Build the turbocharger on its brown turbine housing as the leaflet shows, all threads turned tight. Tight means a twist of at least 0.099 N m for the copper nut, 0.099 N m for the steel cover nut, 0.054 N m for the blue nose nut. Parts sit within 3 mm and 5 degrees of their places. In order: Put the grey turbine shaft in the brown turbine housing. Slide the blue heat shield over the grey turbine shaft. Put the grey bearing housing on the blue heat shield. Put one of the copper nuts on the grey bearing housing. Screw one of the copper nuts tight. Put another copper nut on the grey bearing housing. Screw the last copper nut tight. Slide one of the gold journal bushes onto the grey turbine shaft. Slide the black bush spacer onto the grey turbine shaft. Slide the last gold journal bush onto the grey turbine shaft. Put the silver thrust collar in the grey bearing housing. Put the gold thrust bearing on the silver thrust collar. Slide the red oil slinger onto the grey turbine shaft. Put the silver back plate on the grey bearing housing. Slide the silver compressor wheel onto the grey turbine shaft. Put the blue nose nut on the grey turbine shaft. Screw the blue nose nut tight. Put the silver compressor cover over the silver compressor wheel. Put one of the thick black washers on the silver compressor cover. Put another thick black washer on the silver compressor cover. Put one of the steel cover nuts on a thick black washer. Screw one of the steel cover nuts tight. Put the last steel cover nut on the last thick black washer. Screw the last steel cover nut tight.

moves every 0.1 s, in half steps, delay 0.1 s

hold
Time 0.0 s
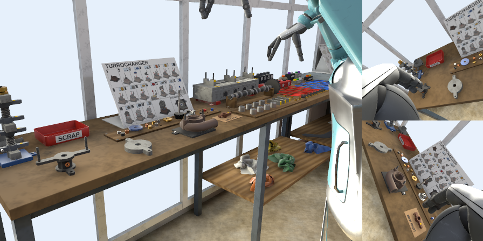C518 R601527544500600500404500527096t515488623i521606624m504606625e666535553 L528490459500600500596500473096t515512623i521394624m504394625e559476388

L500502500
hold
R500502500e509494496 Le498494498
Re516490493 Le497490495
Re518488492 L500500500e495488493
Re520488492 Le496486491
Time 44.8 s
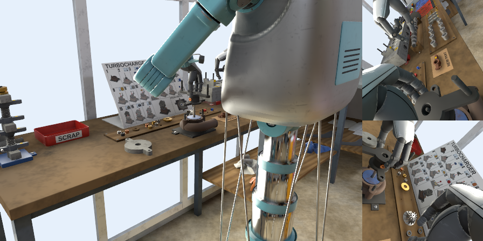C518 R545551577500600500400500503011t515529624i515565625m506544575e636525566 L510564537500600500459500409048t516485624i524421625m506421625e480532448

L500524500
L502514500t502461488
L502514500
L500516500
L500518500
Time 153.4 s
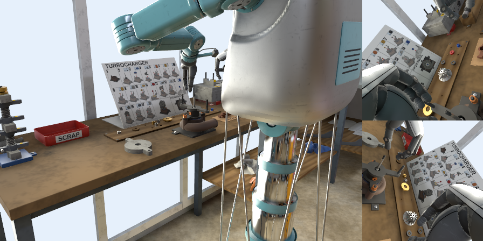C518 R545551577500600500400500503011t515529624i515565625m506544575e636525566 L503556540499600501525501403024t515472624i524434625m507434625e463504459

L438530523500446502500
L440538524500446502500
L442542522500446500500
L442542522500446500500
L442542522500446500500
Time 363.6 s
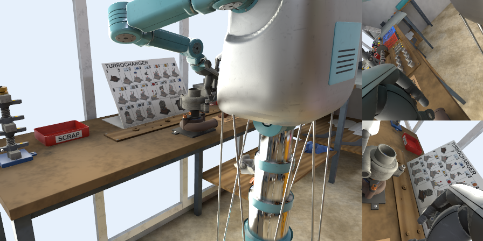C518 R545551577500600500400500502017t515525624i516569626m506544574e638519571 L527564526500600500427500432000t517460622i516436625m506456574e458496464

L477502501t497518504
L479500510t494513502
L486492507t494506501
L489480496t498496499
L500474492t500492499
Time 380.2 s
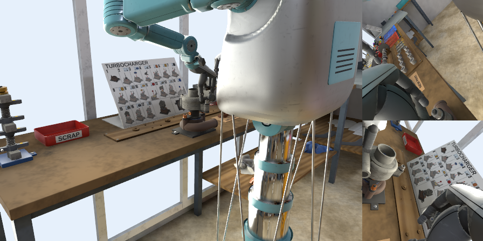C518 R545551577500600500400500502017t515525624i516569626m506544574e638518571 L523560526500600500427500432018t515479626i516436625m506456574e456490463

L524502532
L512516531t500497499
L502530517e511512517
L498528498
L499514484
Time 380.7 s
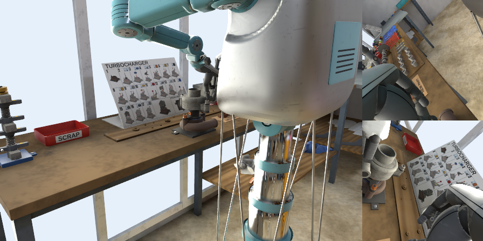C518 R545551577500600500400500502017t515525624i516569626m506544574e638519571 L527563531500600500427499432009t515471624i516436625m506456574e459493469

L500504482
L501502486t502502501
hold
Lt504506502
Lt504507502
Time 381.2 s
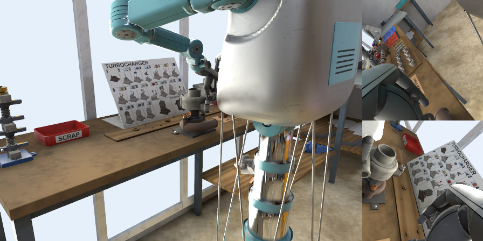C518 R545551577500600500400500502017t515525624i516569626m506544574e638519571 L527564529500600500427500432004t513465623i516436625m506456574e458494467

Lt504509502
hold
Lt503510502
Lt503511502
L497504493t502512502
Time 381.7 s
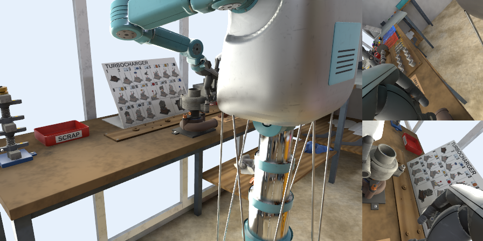C518 R545551577500600500400500502017t515525624i516569626m506544574e638519571 L527564529500600500427500432005t516466624i516436625m506456574e458494467

L496506489
L494506482t501512502
L490506479t500513502
L483506482t499515503
L477504491t496515502
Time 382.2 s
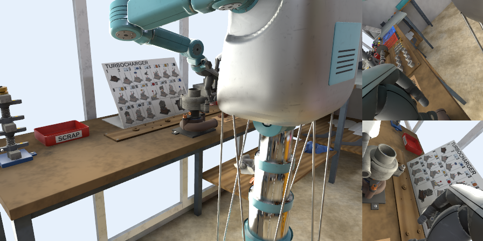C518 R545551577500600500400500502017t515525624i516569626m506544574e638519571 L528564527500600500427500432005t519466624i516436625m506456574e458494465

L479500502t495509501
L486500509t497496499
L490496510t499491499
L490482498t500490499
L488474487500498500500t500494499
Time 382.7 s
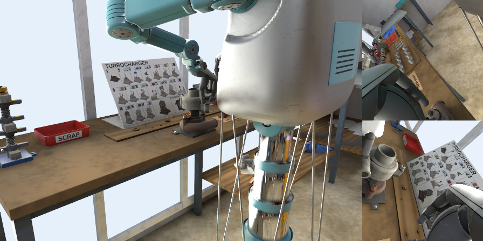C518 R545551577500600500400500502017t515525624i516569626m506544574e638519571 L523565527500600500427500432015t515476625i516436625m506456574e456493463

L494488489500488500500
L499506494500476500500
L503516497500458500500
L500518498500446500500
L500516500500452500500
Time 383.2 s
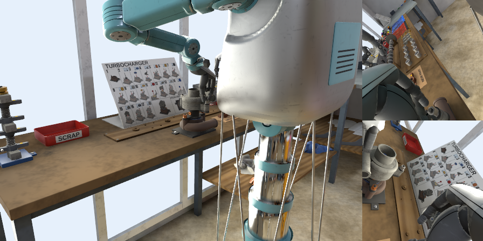C518 R545551577500600500400500502017t515525624i516569626m506544574e638519571 L522563525500600500440500420009t515470624i516436625m506456574e455496458

L500510500500464500500
L502504500502480500500
L500502500
hold
hold
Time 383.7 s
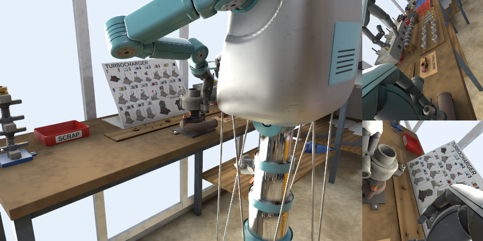C518 R545551577500600500400500502017t515525624i516569626m506544574e638519571 L522566525500600500465500406009t515470624i516437625m506456574e458505455

L500500500500510500500i499499500
L500500500498520500500
L500500498498538500500e488456516
L501500496500554500500
L500500498500562500500
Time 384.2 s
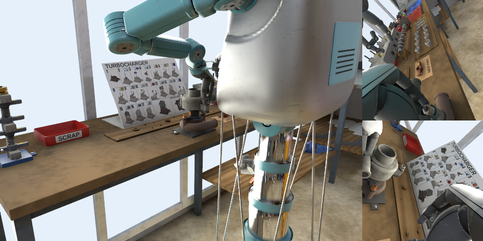C518 R545551577500600500400500502017t515525624i516569626m506544574e638519571 L522566524500600500450499413009t515470624i515436625m506456574e456501457

L500498498498560500500
L500498500500546500500
L500498500500528500500t500497500i500503500
L500500498500514500500t500495500i501505500
hold
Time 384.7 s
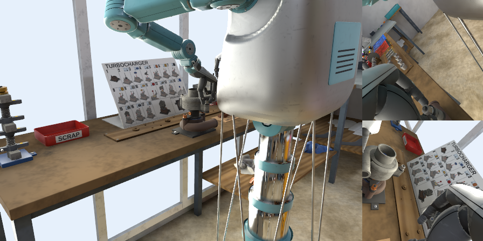C518 R545551577500600500400500502017t515525624i516569626m506544574e638519571 L522565524499600500417499444007t515469624i515437625m506456574e456487465

Lt500496500
Lt500496500i500500499
Lt500496500
Lt501495498i501507498
Lt502481492i503522492m500500497
Lt504469484i506533484
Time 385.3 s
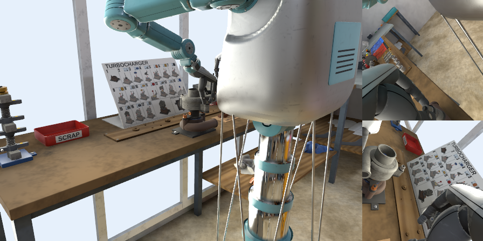C518 R545551577500600500400500502017t515525624i516569626m506544574e638519571 L522565524499600500416500445001t515463624i516439625m506456574e456488465

Lt505466482i508536481m500500497
L500500500500502500500m500500497
L500500500500516500500i507534481m500500497
L500500500498532500500m500500497
L500500498498538500500m500500497
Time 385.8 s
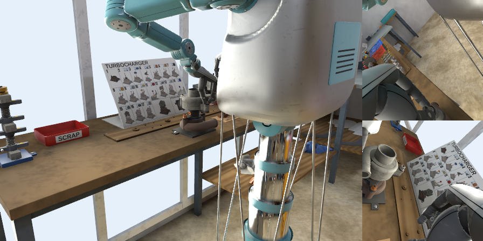C518 R545551577500600500400500502017t515525624i516569626m506544574e638519571 L522566524499600500412500452000t516462624i516441625m506456569e457488466

L500500498500538500500
L500500498500540500500m500500497
L500500498500540500500
L500500498500540500500m500500497
L500500498500536500500
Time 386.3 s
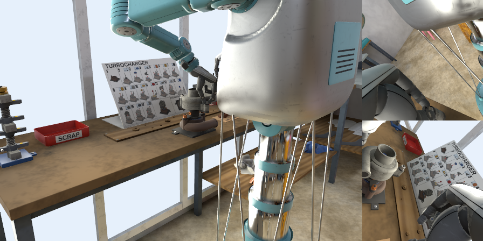C518 R545551577500600500400500502017t515525624i516569626m506544574e638519571 L522566524500600500402500483000t515462624i516441625m507456565e459492469

L500500498500524500500e510496519
hold
hold
hold
Lt502482493i503518493
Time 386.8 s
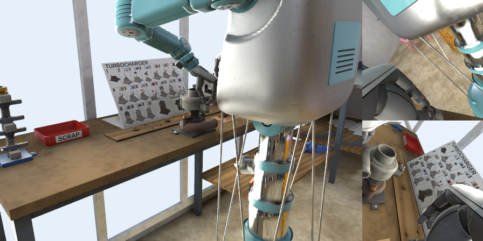C518 R544551577500600500400500502017t515525624i516569626m506544574e638518571 L522566524500600500400500500000t515462624i516441625m507456564e461492472

Lt501500500i500501500
Lt500501500i500499500
L500500498t500501500i500499500
Lt500501499i500498499
Lt501502500i500498500
Lt501503500i500496500
Li500498500
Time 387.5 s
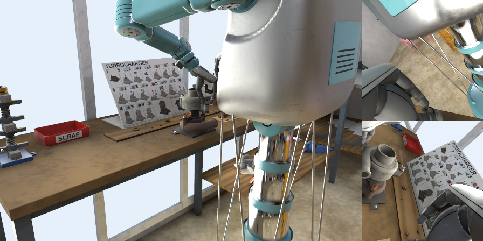C518 R545551577500600500400500502017t515525624i516569626m506544574e638519571 L522566524500600500400500500005t515467624i516438625m507456564e461492472

Lt500504500m500501503
Lm500501507
hold
hold
Lm500500502
Lm500500502
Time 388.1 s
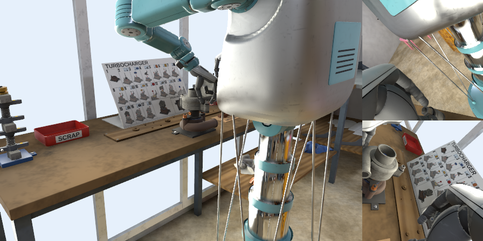C518 R545551577500600500400500502017t515525624i516569626m506544574e638519571 L522565524500600500400500500009t516471624i516436625m507457571e461492472

Lm500500502
hold
Lm500499502
L500500500500494502500
L500500500500484500500
L500500500500466500500
L498502500500444502500
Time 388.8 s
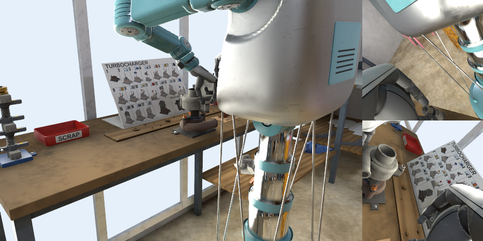C518 R545551577500600500400500502017t515525624i516569626m506544574e638519571 L522565524500600500400500492009t516471624i516436625m507456573e460491471

L498500502500432502500
L500498500500432500500e483480476
L502498498500434498500i499500500e486518462
L502500500500430498500i499500501e491558449
L500500502500428500500
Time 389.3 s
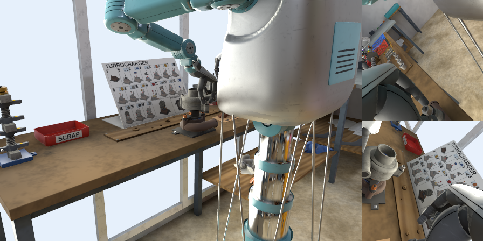C518 R545551577500600500400500502017t515525624i516569626m506544574e638519571 L522565524499600499422499437010t516471624i515436625m507456573e456489464

L497500503502442500500
L497498505502462500500t500499501i501503500m499500501
L499500504502480500500t500496500i501507499
hold
Lt499495500i500506500
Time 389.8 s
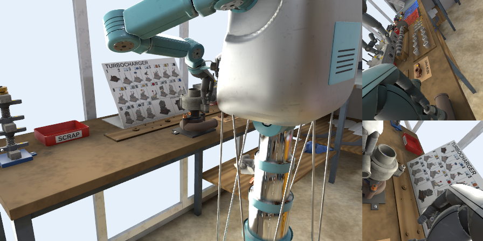C518 R545551577500600500400500502017t515525624i516569626m506544574e638518571 L522565524500600500452500412006t516469624i516440625m506456574e456501456

L500500498t500496500i499500500
Lt500496500i500499500
Lt500495498i501508497
Lt502482493i504523491m500500497
Lt504470485i507535482
Lt505466482i508538478m500500497
L500500498500502500500i508536479m500500497
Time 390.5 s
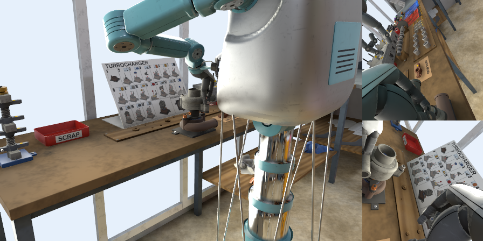C518 R545551577500600500400500502017t515525624i516569626m506544574e638519571 L522565524500600500452500412000t515464624i516443625m506456572e457502456

L500500498498514500500m500500497
L500500498498528500500m500500497
L500500498500536500500m500500497
L500500498500538500500
L500500498498536500500t504467483m500500497
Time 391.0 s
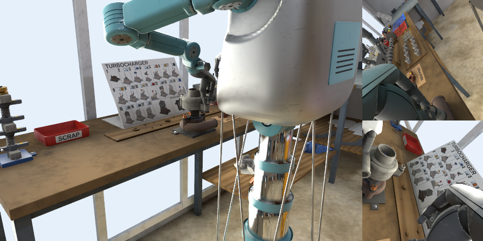C518 R545551577500600500400500502017t515525624i516569626m506544574e638518571 L522565524500600500435500424000t516463624i516442625m506456568e456497458

L500500498498536500500
L500500498500538500500m500500497
L498500498500538500500
L498500498500538500500t503467483m500500497e508490520
L499500496498538502500
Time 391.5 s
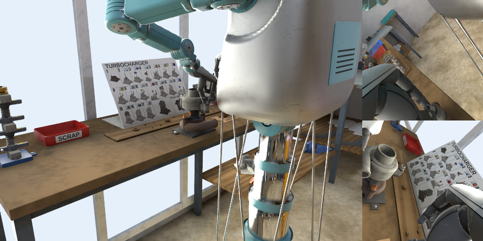C518 R545551577500600500400500502017t515525624i516569626m506544574e638519571 L522565525500600500413500450000t517463624i516442625m506455564e456489464

L499500496498538502500
L499500496500536500500
L499500496500524500500
hold
hold
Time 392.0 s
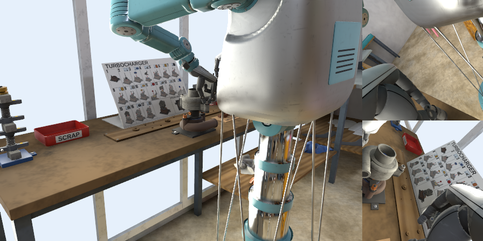C518 R545551577500600500400500502017t515525624i516569626m506544574e638518571 L522565525500600501403500475000t518463624i516442625m506455563e458491468

L499500496498510500500
L499500496498520500500t501467483
L499500496500524500500
L499500496500522502500
L499500496498514502500
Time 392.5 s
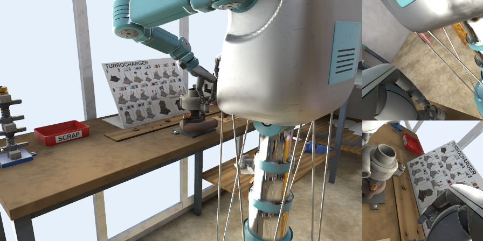C518 R545551577500600500400500502017t515525624i516569626m506544574e638518571 L522565525500600501401500488000t518463624i516442625m506455563e460493469

L499500496498506500500
hold
hold
L499500496500490502500t499475489i506529486e495488497
L499500496500478502500t500491497i502511497
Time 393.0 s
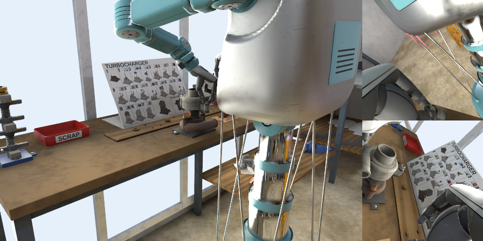C518 R545551577500600500400500502017t515525624i516569626m506544574e638518571 L522565525500600500400500491000t518463624i516442625m506455563e460493470

L499500496500472500500t500501500i500499500
L499500496498474500500t501501500
L498500498498484500500t501502500i500499500
Lt501502500i500499500
Lt500505500i500496499m500500502
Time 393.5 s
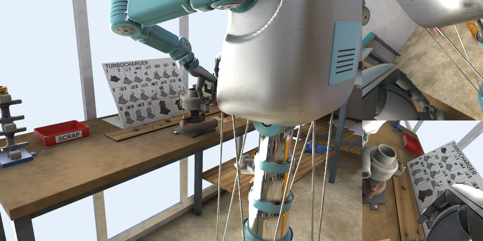C518 R545551577500600500400500502017t515525624i516569626m506544574e638518571 L522565524500600500404500472003t517466624i516439626m506456563e458491468

Lt499504500
Lt498503500m500500505
Lm500503506
L500500500500498500500m500501507
L500500500500490500500m500500505
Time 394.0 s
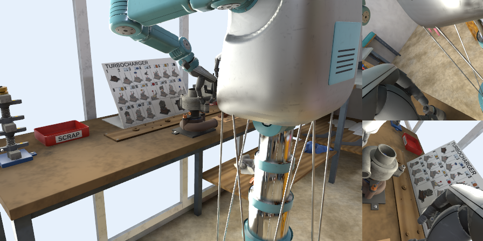C518 R545551577500600500400500502017t515525624i516569626m506544574e638518571 L522565524500600500404500472009t516470624i516435625m506457568e458491468

L500500500500478500500m500499504
L498502498500458502500
L500500498500442502500m500500502e487494477
L502498498500432500500e489540455
L502500498500426498500
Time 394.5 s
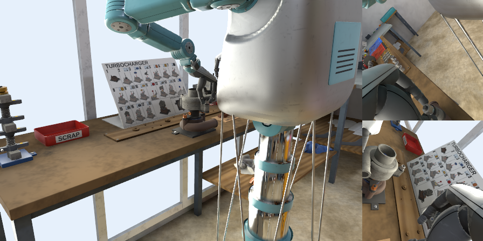C518 R545551577500600500400500502017t515525624i516569626m506544574e638519571 L522565524499600499419499441009t516470624i516435625m506457574e456489465

L498500500502426500500
L498500502502428500500
L499498504502440500500
L500498502502460500500
L500500502502480500500t500497500i500504500
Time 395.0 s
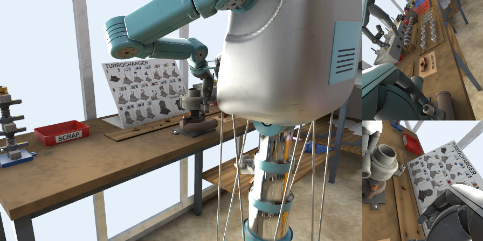C518 R545551577500600500400500502017t515525624i516569626m506544574e638518571 L522565524500600500467500405009t516470624i516435625m506457574e458506454

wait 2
Lt499497500i500504500
Li500504500
Lt499497500i500504500
Lt500497501i500499500
Lt501493498i502509497
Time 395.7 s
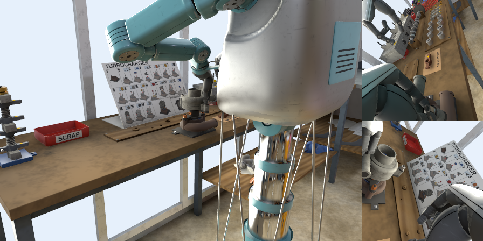C518 R545551577500600500400500502017t515525624i516569626m506544574e638518571 L522565524500600500473500404002t515466624i516440626m506457574e459508454

Lt502479491i504523490m500500497
Lt504468483i507534482
L502500498500510500500t504467482i505535480m500500497
L503500497500526500500t504467483i503535480m500500497
L500500498498534500500i506535480m500500497
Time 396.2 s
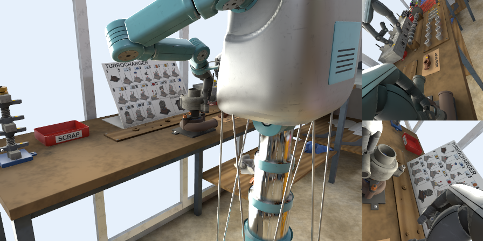C518 R545551577500600500400500502017t515525624i516569626m506544574e638518571 L522565524500600500468500405000t515463623i516442625m506457571e459508454

L500500498498536500500m500500497
L500500498500538500500m500500497
L502500498500538500500
L503500497498538500500m500500497
L503500497498538500500
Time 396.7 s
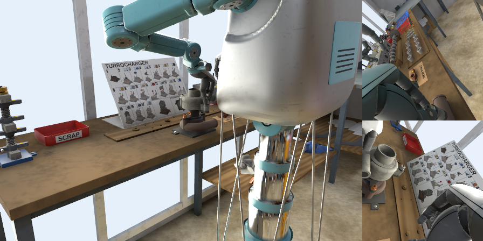C518 R544551577500600500400500502017t515525624i516569626m506544574e638518571 L521565524499600501438500421000t519463623i516442625m506457567e456499457

L503500497500526500500
L503500495500512500500t498468483m500499498
L503500495
hold
L503500495498500500500
L503498495498492500500t496468483m500499499
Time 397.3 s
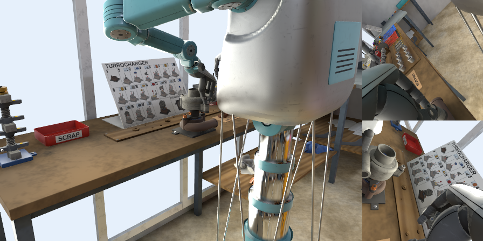C518 R544551577500600500400500502017t515525624i516569626m506544574e638518571 L521565525499600501427500432000t521463623i516442625m506456563e455494460

L503496495498482500500
L503496495498492500500
L503496497500510500500e499482512
L503496497500516500500
hold
